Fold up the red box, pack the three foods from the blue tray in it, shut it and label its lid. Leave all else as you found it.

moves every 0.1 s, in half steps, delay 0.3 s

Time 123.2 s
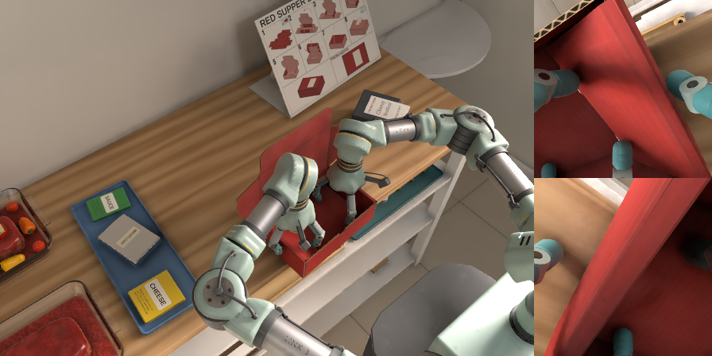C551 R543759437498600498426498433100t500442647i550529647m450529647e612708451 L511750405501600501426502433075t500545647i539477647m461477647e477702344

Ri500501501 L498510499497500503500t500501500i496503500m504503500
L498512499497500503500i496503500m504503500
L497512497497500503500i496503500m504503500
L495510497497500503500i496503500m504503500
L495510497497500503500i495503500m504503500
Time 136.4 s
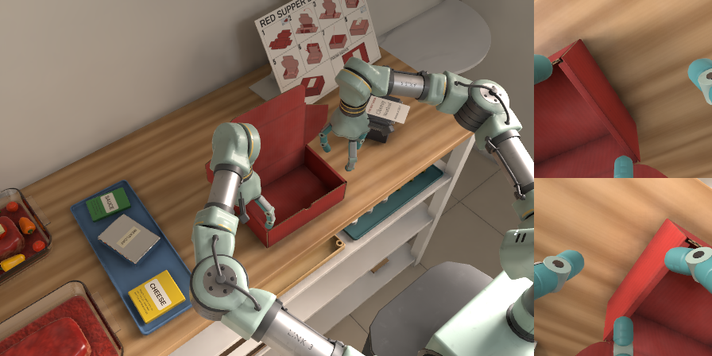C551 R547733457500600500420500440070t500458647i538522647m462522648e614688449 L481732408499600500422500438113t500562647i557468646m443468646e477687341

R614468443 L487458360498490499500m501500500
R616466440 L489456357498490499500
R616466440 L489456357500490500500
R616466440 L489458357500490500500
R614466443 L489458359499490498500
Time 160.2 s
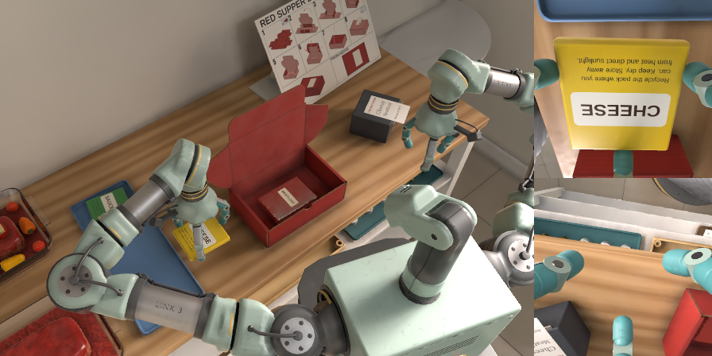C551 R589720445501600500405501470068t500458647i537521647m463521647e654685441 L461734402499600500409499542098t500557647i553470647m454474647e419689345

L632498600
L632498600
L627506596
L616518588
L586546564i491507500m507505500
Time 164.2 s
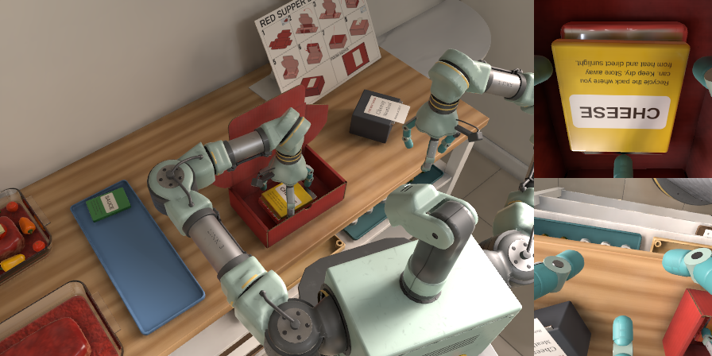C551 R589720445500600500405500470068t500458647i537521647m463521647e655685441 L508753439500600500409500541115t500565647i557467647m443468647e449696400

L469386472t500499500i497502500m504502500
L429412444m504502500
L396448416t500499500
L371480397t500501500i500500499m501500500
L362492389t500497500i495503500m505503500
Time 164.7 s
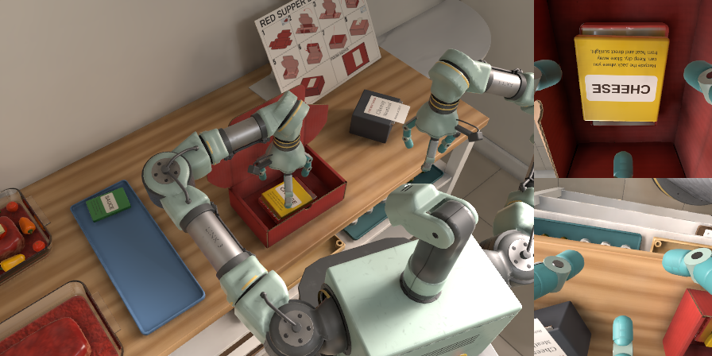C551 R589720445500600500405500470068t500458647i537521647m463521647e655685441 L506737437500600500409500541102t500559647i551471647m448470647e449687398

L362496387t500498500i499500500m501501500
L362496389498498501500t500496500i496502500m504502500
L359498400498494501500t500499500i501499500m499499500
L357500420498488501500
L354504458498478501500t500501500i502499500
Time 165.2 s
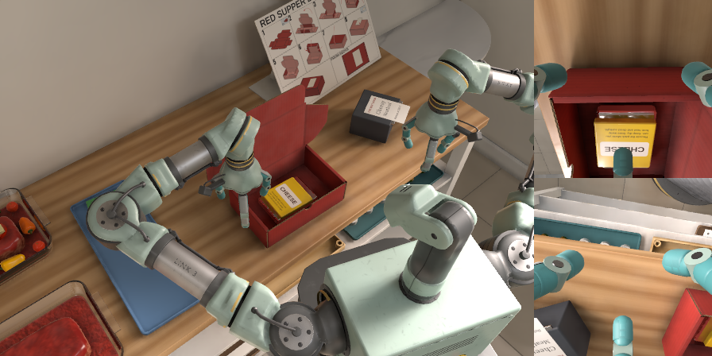C551 R589720445500600500405500470068t500458647i537521647m463521647e655685441 L479733417500600501409500541095t500557647i548472647m452473647e429685373

L356508499498466501500
L358512536499456502500
L363514558499452502500
L366514567499448502500
L369514571501448502500
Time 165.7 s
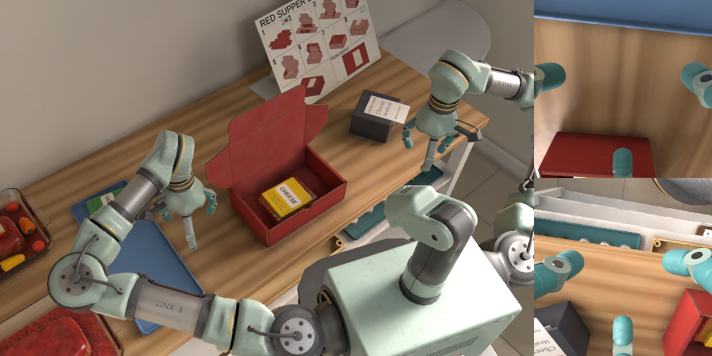C551 R589720445501600500405500470068t500458647i537521647m463521647e655685441 L449734406501600500404501528096t500557647i548472647m452472647e419689345

L369514573501448504500
L369514573501448504500
L371514572501448504500
L375512571501450502500
L396510558501458502500
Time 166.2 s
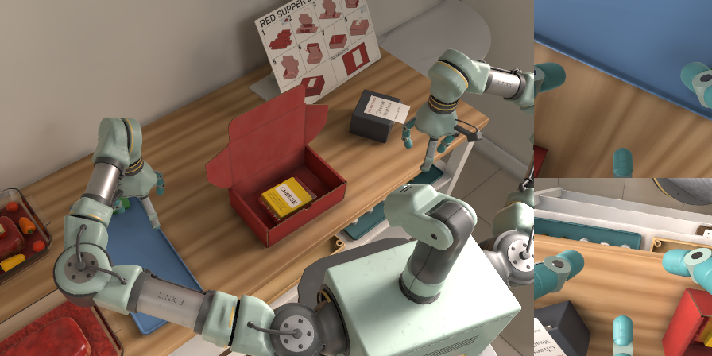C551 R589720445501600500405500470068t500458647i537521647m463521647e654685441 L424737419501600499400501496096t500557647i549472647m452472647e419691349

L422506546501468502500
L442504536501474504500
L451502531501478504500
L452502527501480504500
L466502520501484502500
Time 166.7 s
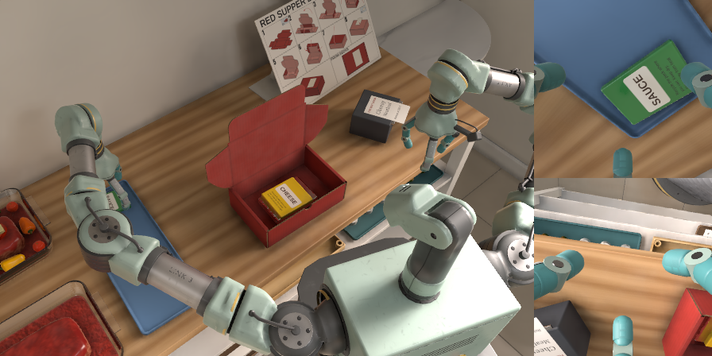C551 R589720445501600500405501470068t500458647i537521647m463521647e654685441 L399740433501600499407501463096t500557647i549472647m452472647e425691367

L483500511
hold
hold
hold
hold
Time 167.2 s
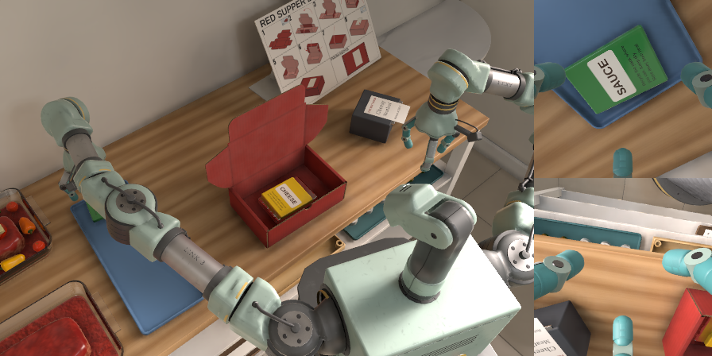C551 R589720445501600500405500470068t500458647i537521647m463521647e655685441 L391741438501600499412500452096t500557647i549472647m452472647e433692382

hold
hold
L507498496
L509496495
L508496493
hold
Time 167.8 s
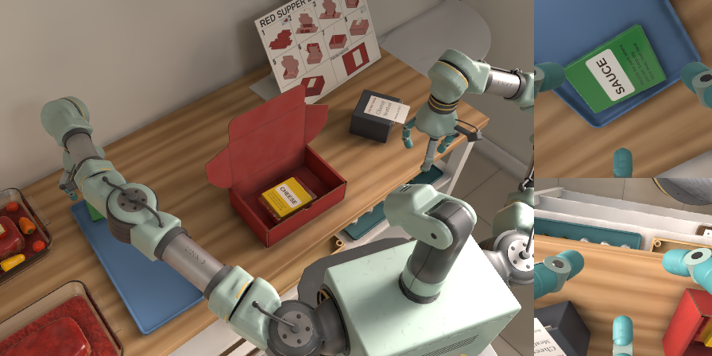C551 R589720445501600500405500470068t500458647i537521647m463521647e655685441 L391741438500600500412500452096t500557647i549472647m452472647e433692382

hold
hold
hold
L505528494
L504556493
L504570493
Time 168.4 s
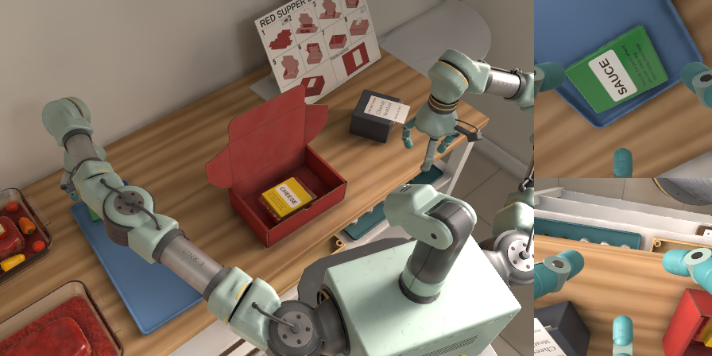C551 R589720445501600500405500470068t500458647i537521647m463521647e655685441 L391741438500600500412500452096t500557647i549472647m452472647e432691381

L504564493
L506548492
L507534489
L509524487
L508518485
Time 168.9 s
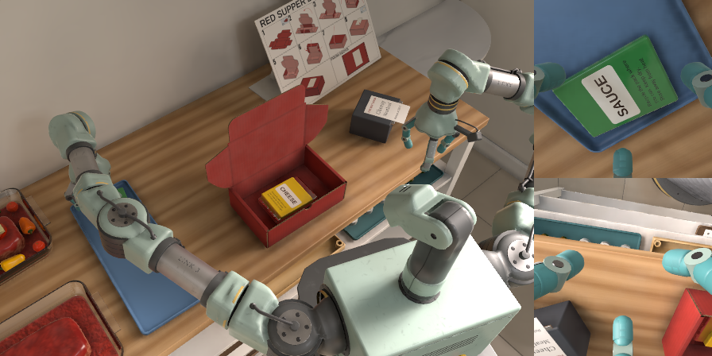C551 R589720445501600500405501470068t500458647i537521647m463521647e655685441 L391752437500600499412500452096t500557647i549472647m452472647e429697377

L507512488
hold
hold
hold
hold
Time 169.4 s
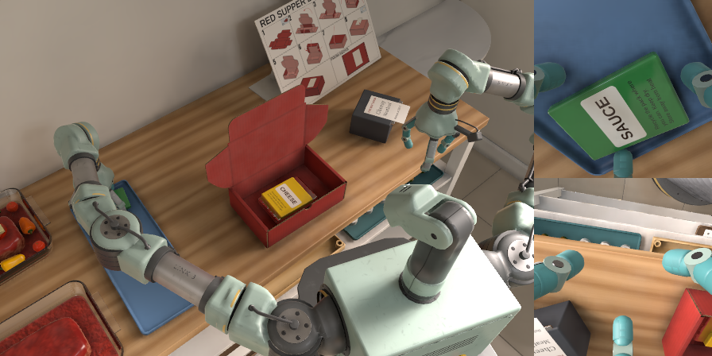C551 R589720445501600500405500470068t500458647i537521647m463521647e655685441 L392757435500600500412500452098t500557647i549472647m450471647e426700373

hold
hold
L501496498
L499496498
hold
hold
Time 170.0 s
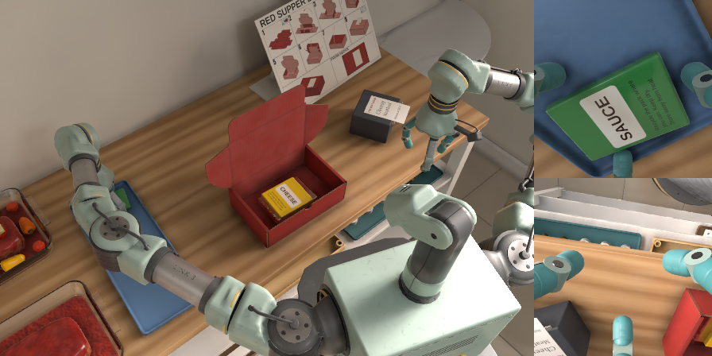C551 R589720445501600500405500470068t500458647i537521647m463521647e655685441 L392757435500600500412500452097t500557647i549472647m451471647e426700372

hold
Lt500495500i497502500m503502500
Li496502500m504502500
Li496502500m504502500
Lt500497500i496502500m499500500
Li496503500
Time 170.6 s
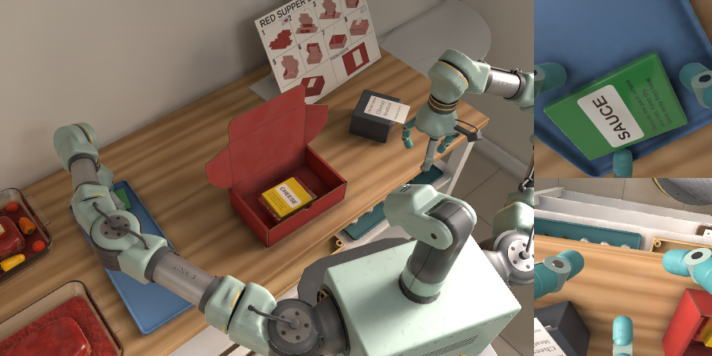C551 R589720445501600500405500470068t500458647i537521647m463521647e655685441 L392757435500600500412500452095t500556647i548472647m452472647e426700373

Lt500496500i496503500
Lt500496500i496503500
Lt500495500i496502500
Lt500501500i495502500
Li495502500
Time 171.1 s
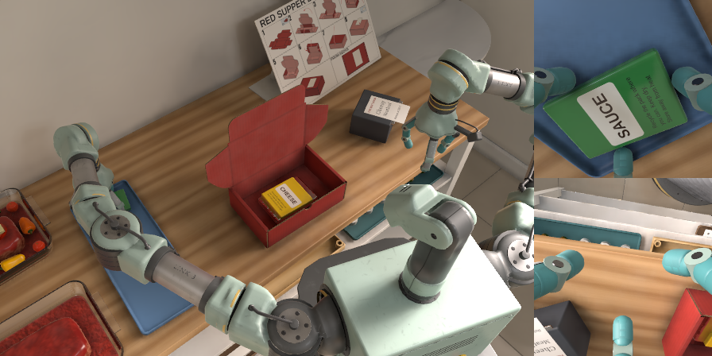C551 R589720445501600500405501470068t500458647i537521647m463521647e655685441 L392757435500600500412500452085t500549647i541476647m452473647e426700373

Li495503500
Li495503500
Lt500497500i497502499m503502500
Lt500493499i494504498m509504500
Lt500491498i491505497m512506499
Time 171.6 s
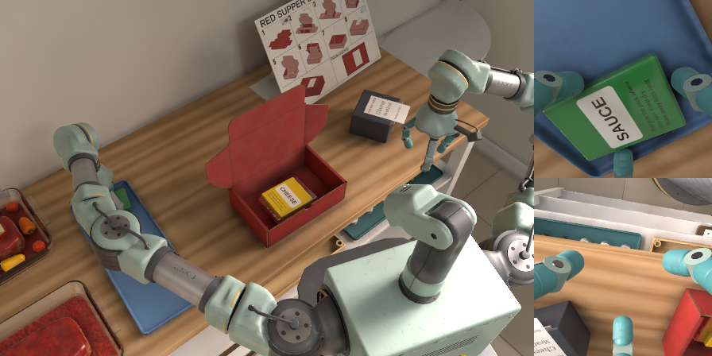C551 R589720445501600500405500470068t500458647i537521647m463521647e655685441 L392757435500600500412500452081t500549647i536479647m452473647e426700373

Lt500492499
Lt500494499i491504498
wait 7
L503492497
L506472492
L512450486
L528436462500498500500e483458451
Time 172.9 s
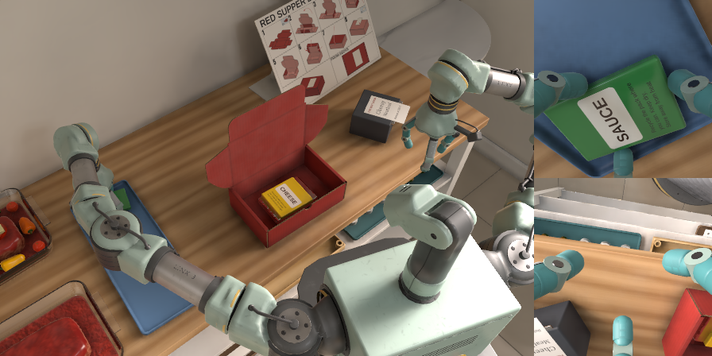C551 R589720445501600500405501470068t500458647i537521647m463521647e655685441 L392757435500600500412500452077t500546646i534481646m453473647e426700373

L546436438500496500500i490503498e470460419
L563438416500494500500
L575438400500494500500
L590438396500492500500
L609442403499492498500
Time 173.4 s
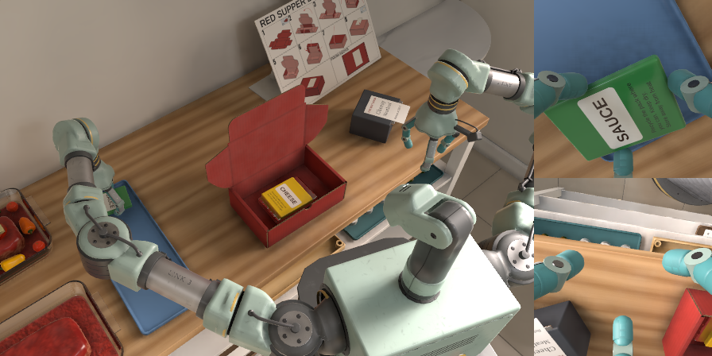C551 R589720445501600500405500470068t500458647i537521647m463521647e655685441 L396748429500600500413500451077t500546646i534481646m453473647e423695365

L628452418499492498500
L647466439499492498500
L660478456
L668486468499494498500
L671488478499494498500
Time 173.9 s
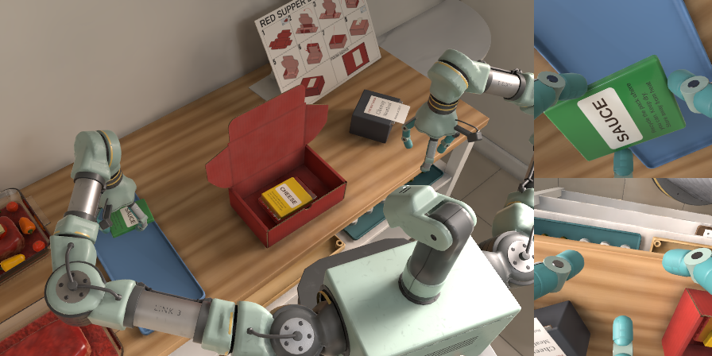C551 R589720445501600500405501470068t500458647i537521647m463521647e654685441 L417737410500600500416500446077t500546646i534481646m453473647e418692342

L671490486499494498500
L668492502499494498500
L663494528
L655494558e543484644
L648496583e560482659
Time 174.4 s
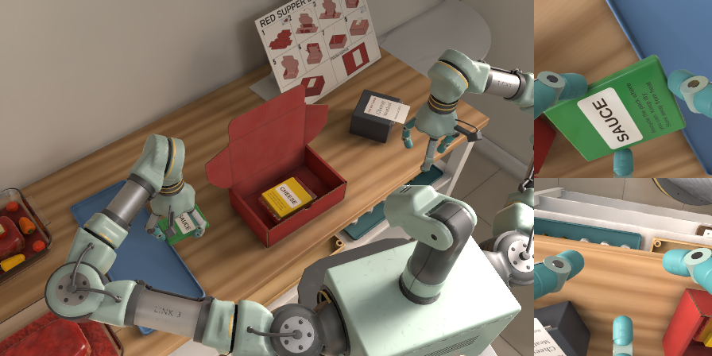C551 R589720445501600500405501470068t500458647i537521647m463521647e654685441 L447735404499600500418499443077t500546646i534481646m453473647e418692342

L642498597e575484661
L637498603
L633498602
L630500601
L617512590
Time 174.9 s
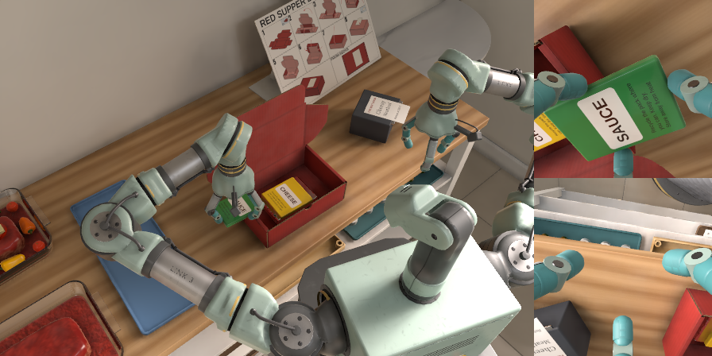C551 R589720445501600500405501470068t500458647i537521647m463521647e654685441 L481734418499600499419499442077t500546646i534481646m453473647e427688370

L592538570
L559560545
L530566522
L511558507
L502546499
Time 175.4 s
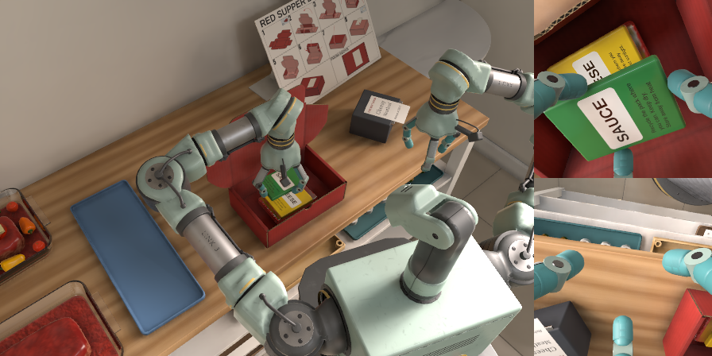C551 R589720445500600500405500470068t500458647i537521647m463521647e654685441 L505738437500600499419499442077t500546646i534481646m453473647e447688396

L499534498
hold
hold
L499500496
hold
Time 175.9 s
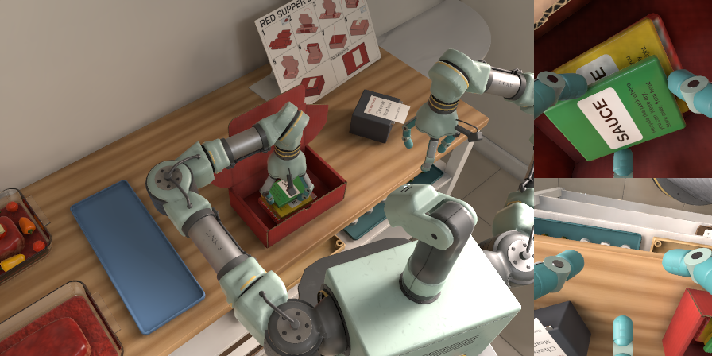C551 R589720445500600500405500470068t500458647i537521647m463521647e654685441 L507749439500600500419500442077t500546646i534481646m453473647e449696400

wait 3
L498498499
Li490502498m511504499
hold
L497498497
hold
hold
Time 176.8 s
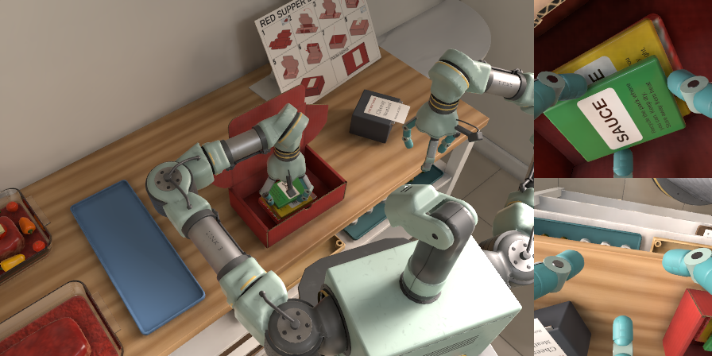C551 R589720445500600500405500470068t500458647i537521647m463521647e655685441 L507750439500600500419500442077t500546646i534480646m453473646e449697400

hold
L499498498t500497500i495502499m507503500
Lt500499500i499500500m501500500
Lt500501500i501499500m499499500
Lt500503500i502499500m498499500
Lt500504500i503498500m497498500
Lt500507500i508495500m495497500
Li510494500m497498500
Lm500501500
Li505498500m503502500
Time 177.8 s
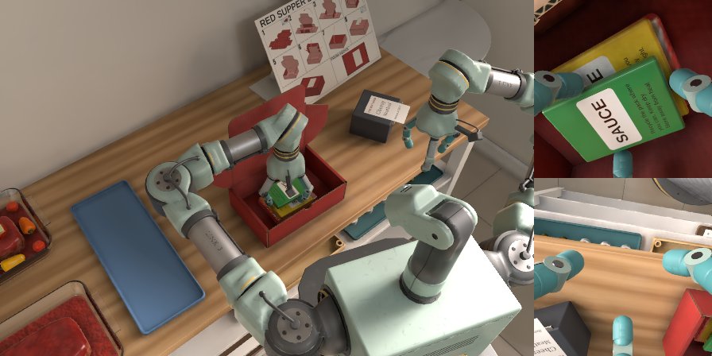C551 R589720445500600500405500470068t500458647i537521647m463521647e655685441 L507750439500600500419500442082t500548646i536479646m451472646e449697400

Lm505503500
hold
hold
Lm502501500
hold
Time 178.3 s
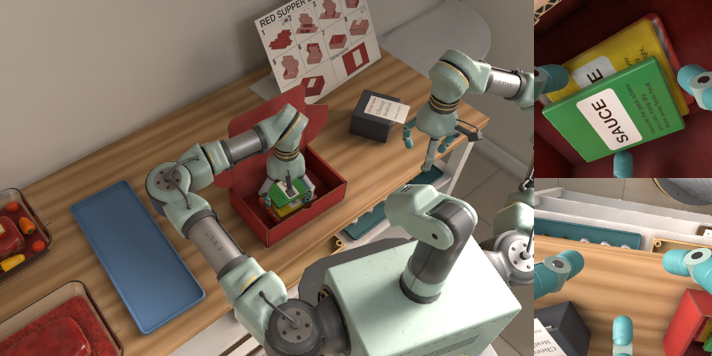C551 R589720445500600500405500470068t500458647i537521647m463521647e655685441 L507750439500600500419500442094t500554646i546473646m450471646e449697400

hold
hold
L499468498
L496438495500502500500
L485406484500512500500
L468396470500526500500
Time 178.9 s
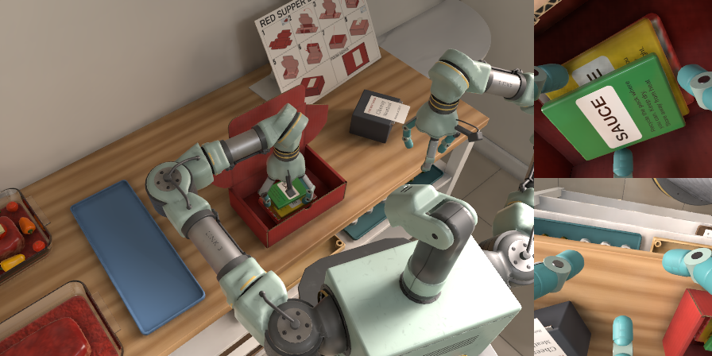C551 R589720445500600500405500470068t500458647i537521647m463521647e655685441 L507750439500600500419500442092t500554646i547473646m453473646e449697400

L442412446500546500500
L420436430500564500500
L406458416500576500500
L399466413500582500500
L400468411500582500500
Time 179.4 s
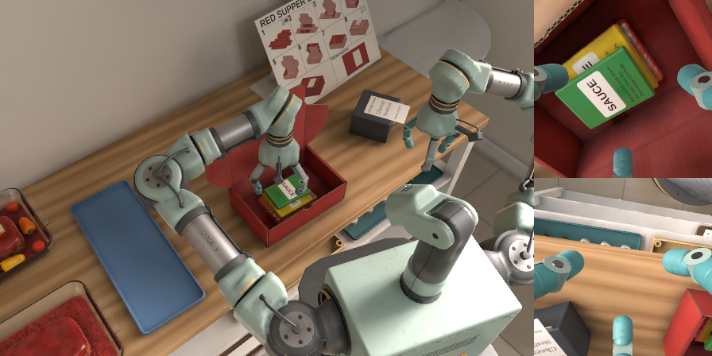C551 R589720445500600500405500470068t500458647i537521647m463521647e655685441 L501733434500600500410500456092t500554646i547473646m453473646e446686395

L406470416498578501500
L434478439498556501500
L465488467498532501500
hold
hold
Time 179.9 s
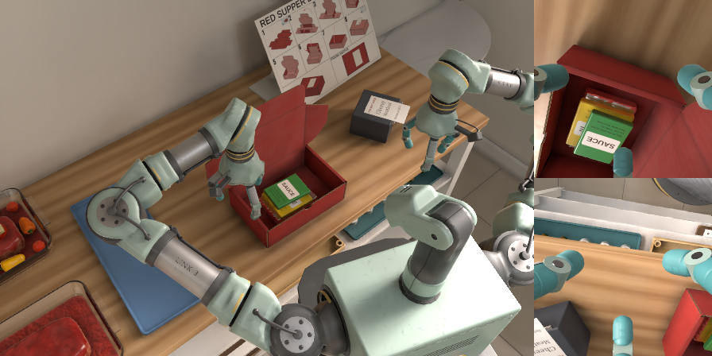C551 R589720445500600500405500470068t500458647i537521647m463521647e655685441 L481726417500600500401500510092t500554646i547473646m453473646e431680372

hold
hold
hold
B500500501
B500496510
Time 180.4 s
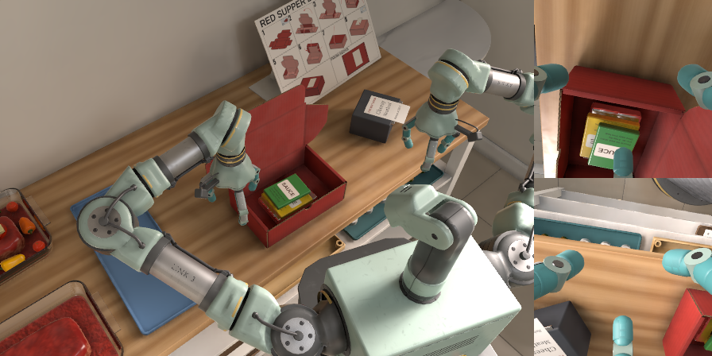C551 R589720445500600500405500470068t500458647i537521647m463521647e654685441 L478725415500600499402500519092t500554646i547473646m453473646e428679367

B500489526
B500482544
B500476558
B501473565
B501473565
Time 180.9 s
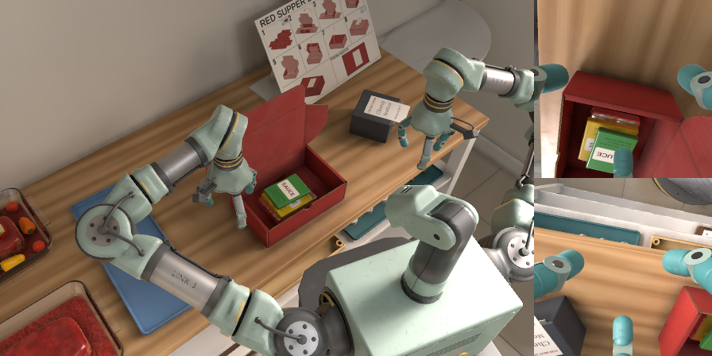C551 R587720446501600500406501467068t500458647i537521647m463521647e653685445 L477725412500600499401500516092t500554646i547473646m453473646e429679363

B500477558
B500482546
B500489528
hold
hold
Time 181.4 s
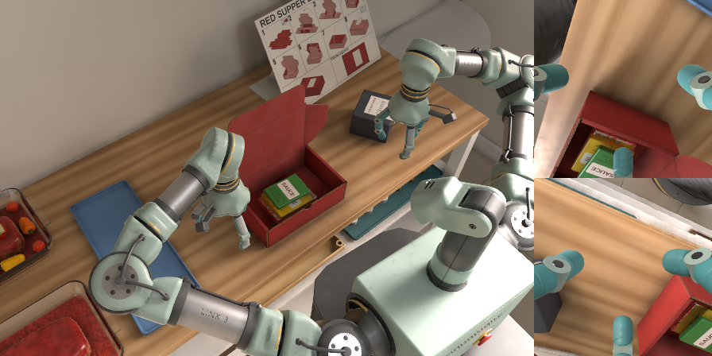C551 R575720455500600500416500446068t500458647i537521647m463521647e640685467 L476725397500600499400500493092t500554646i547473646m453473646e439679339

hold
hold
hold
hold
R466514500 L470500519509520487500t500494500i494503500m506503500
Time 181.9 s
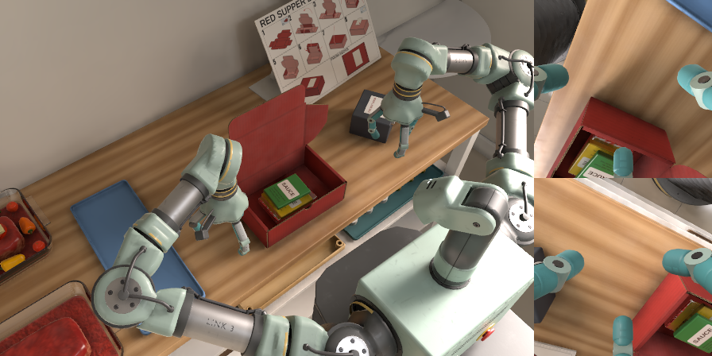C551 R572720456501600500417501443068t500458647i537521647m463521647e636685471 L475725394500600499401500490092t500554646i547473646m453473646e441679334

R430528502500498500500 L439500539515540473500t500488500i490506500m511506500
R399542503 L410504556521556460500t500497500i496502500m504502500
R386546503500498500500 L399504561523562458500t500489499i485508498m515509498
R386546503501498502500 L400506563525562457500t500499500i499501500m501501500
R392546503501498502500 L406504564525562459500t500488498i486508497m514508497
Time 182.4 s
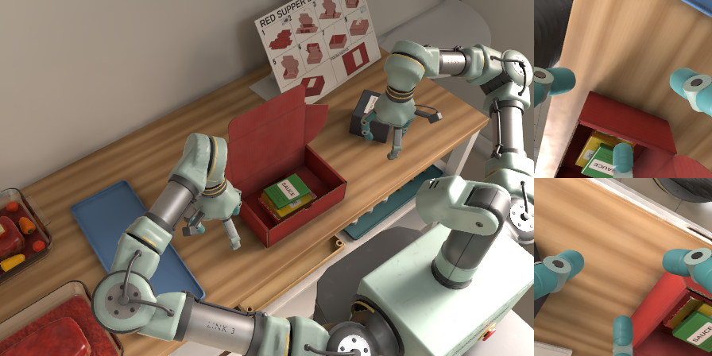C551 R568722456500600500418500443068t500458647i537521647m463521647e632686472 L472725397506600502400506498081t500548646i542476646m458476646e440681332

R403542504501498502500 L415502559524558461500t500500501i502499501m498498501
R411538504501498502500 L422502555521554466500i503498501m497498501
R428530503 L436500544519544471500
R454518501 L461500529514528483500
R481508499
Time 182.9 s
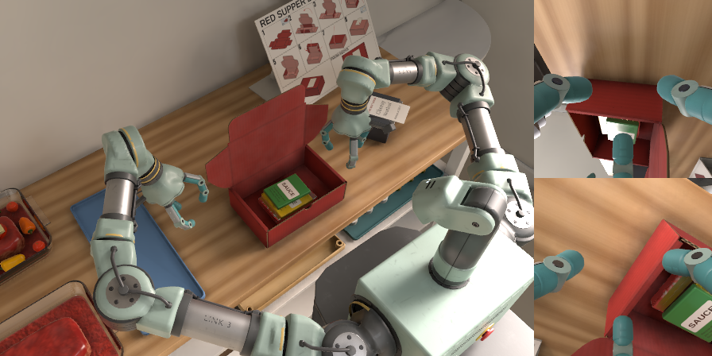C551 R543732457501600500419500442068t500458647i537521647m463521647e610690475 L451726411542591507418534546059t500539646i532482646m468481646e439687337

hold
hold
hold
hold
hold
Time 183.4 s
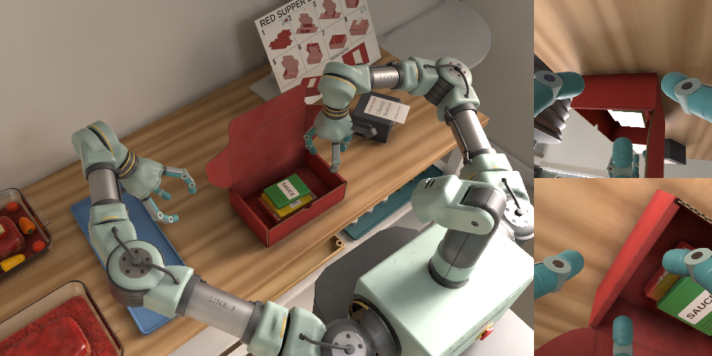C551 R535736458500600500419500442068t500458647i537521647m463521647e602692474 L444727416552585506431538561067t500541647i536479647m464479647e442687348

hold
R501498502 L506496500
L506496500
hold
hold
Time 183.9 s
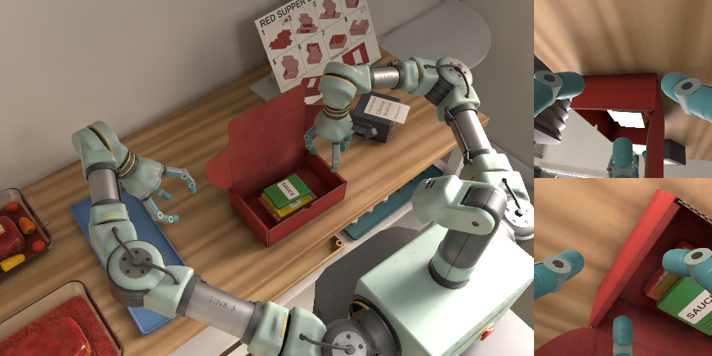C551 R535736458500600500419500442068t500458647i537521647m463521647e602692474 L444727416552585506430538561067t500541647i536479647m464479647e442687348

hold
R496528495 L502502512
R489558491 L498504528
R489582491500498500500 L496508541
R492586494 L495508545
R499582498 L497508545
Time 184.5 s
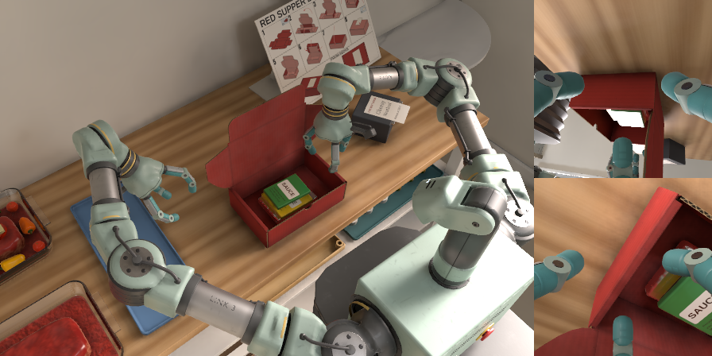C551 R534738458500600500419500442068t500458647i537521647m463521647e601693475 L445727417552585506430538561067t500541647i536479647m464479647e442687349

R503574497 L502506543
R503566497 L530506543
R503554497 L560506539500498500500
R502534499 L573504514501488502500
R504518499 L568502482501476504500
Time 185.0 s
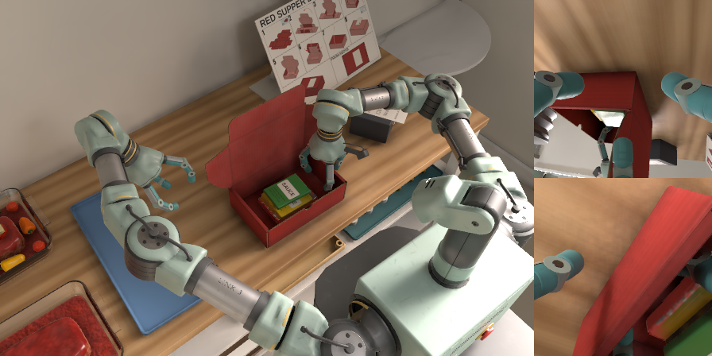C551 R533755457500600500419500441068t500458647i537521647m463521647e600705476 L443729427552585506430538561067t500541647i536479647m464479647e447687361

L558498457502460508500
Rm501500500 L557494445502448512500
Ri499501501 L565492445502438514500
Rm501501501 L575490450500434515500
L584490460498430515500
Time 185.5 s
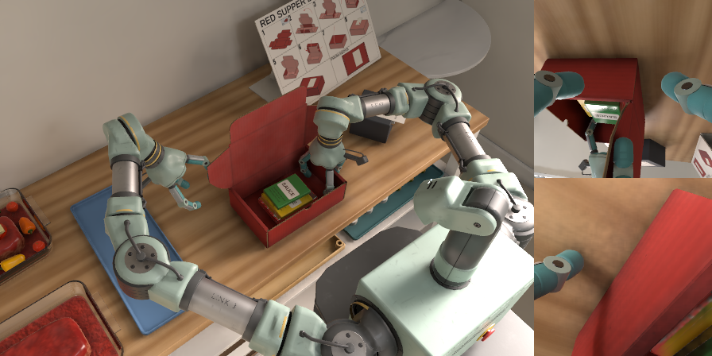C551 R533759457499600500419499441068t500458647i537520646m463520646e601709476 L455730427548587513421535550067t500541647i536479647m464480646e443691353

Ri498502502m501502501 L588490474496428514500m499495501
L590492486496428514500
Ri498503502 L587494499497428511500m498492501
L583496513499428511500m497491501
Ri498503502m502502501 L578496523498428509500m497490500
